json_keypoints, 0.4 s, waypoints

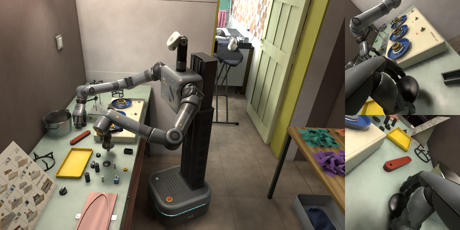R 648 -236 836, 1 0 -100, 57 82 1, 67, tips 16 4 124, 27 87 125, 6 88 125, -13 40 67. L 558 129 893, -1 -2 -100, 16 99 -2, 60, tips 16 -6 123, 27 -83 125, 6 -82 124, -14 -43 57. Base. Camera 770 1312 1762, -40 -77 -50, -90 44 4
{"right": {"points": [646.5, -236.5, 955.8, 622.9, -271.6, 835.3, 672.8, -200.4, 836.2], "thumb": [16.0, 4.0, 123.7], "index": [27.2, 87.2, 124.7], "middle": [5.6, 87.5, 124.7], "ring": [-13.1, 40.1, 67.1]}, "left": {"points": [559.8, 131.3, 1013.3, 564.5, 168.7, 892.5, 551.7, 89.5, 894.1], "thumb": [16.0, -5.6, 123.5], "index": [26.9, -83.1, 124.6], "middle": [5.6, -81.7, 124.4], "ring": [-13.6, -43.0, 56.7]}, "base": [0.0, 0.0, 0.000]}

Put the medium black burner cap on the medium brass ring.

{"right": {"points": [646.7, -238.7, 948.3, 631.0, -261.1, 827.9, 664.4, -213.4, 828.7], "thumb": [17.1, 17.2, 123.6], "index": [26.5, 74.1, 124.7], "middle": [5.6, 75.5, 124.7], "ring": [-13.1, 39.8, 67.0]}, "left": {"points": [560.2, 130.7, 1013.4, 563.6, 161.4, 892.8, 553.0, 95.9, 894.1], "thumb": [16.9, -23.9, 122.6], "index": [26.9, -75.6, 124.3], "middle": [5.6, -72.9, 122.5], "ring": [-13.4, -42.6, 56.7]}}
